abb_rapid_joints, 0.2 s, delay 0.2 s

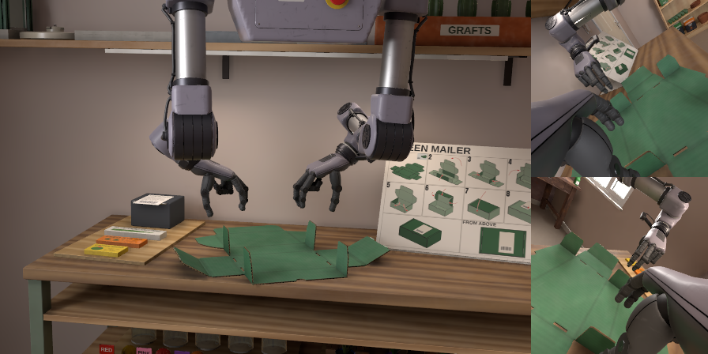R joints -11 -5 110 43 -102 -91, 287 -109 118, -1 17 -98, -14 97 17, 70, tips 15 3 125, 24 88 126, 5 90 125, -11 40 66, -27 38 59. L joints -23 0 119 46 -87 -81, 254 128 119, 4 -17 -98, -14 97 -17, 65, tips 15 -9 125, 24 -88 126, 5 -90 125, -11 -40 66, -27 -38 60. Torso joints 623. Base. Camera -1402 272 495, 97 -14 -18, -14 -99 2
T_ROB_R: MoveAbsJ [-11.2,-4.8,109.5,42.9,-102.3,-91.0], vmax, fine, tool0;
T_ROB_R: g_MoveTo 70.4;
T_ROB_R: Set_thumb [15.4,3.3,124.6];
T_ROB_R: Set_index [24.2,87.9,125.6];
T_ROB_R: Set_middle [5.0,89.6,125.3];
T_ROB_R: Set_ring [-11.3,40.3,66.3];
T_ROB_R: Set_little [-27.0,37.6,59.5];
T_ROB_L: MoveAbsJ [-23.3,-0.4,119.0,46.0,-87.4,-81.0], vmax, fine, tool0;
T_ROB_L: g_MoveTo 65.5;
T_ROB_L: Set_thumb [15.0,-8.6,124.5];
T_ROB_L: Set_index [24.2,-88.0,125.7];
T_ROB_L: Set_middle [5.0,-90.1,125.3];
T_ROB_L: Set_ring [-11.3,-40.2,66.0];
T_ROB_L: Set_little [-27.1,-37.7,59.5];
Set_torso [623.0];
Set_base [0.0,0.0,0.0];

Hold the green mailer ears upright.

T_ROB_R: MoveAbsJ [-10.9,-5.1,106.0,42.1,-99.9,-93.3], vmax, fine, tool0;
T_ROB_R: g_MoveTo 38.5;
T_ROB_R: Set_thumb [15.4,20.3,124.6];
T_ROB_R: Set_index [22.7,71.6,125.6];
T_ROB_R: Set_middle [5.0,71.8,125.3];
T_ROB_R: Set_ring [-11.3,40.5,65.9];
T_ROB_R: Set_little [-27.0,37.5,59.7];
T_ROB_L: MoveAbsJ [-22.8,-1.2,115.4,45.4,-85.5,-83.4], vmax, fine, tool0;
T_ROB_L: g_MoveTo 34.9;
T_ROB_L: Set_thumb [15.0,-24.0,124.5];
T_ROB_L: Set_index [22.6,-71.2,125.7];
T_ROB_L: Set_middle [5.0,-72.2,125.3];
T_ROB_L: Set_ring [-11.3,-40.2,66.1];
Set_base [-0.1,0.1,0.0];
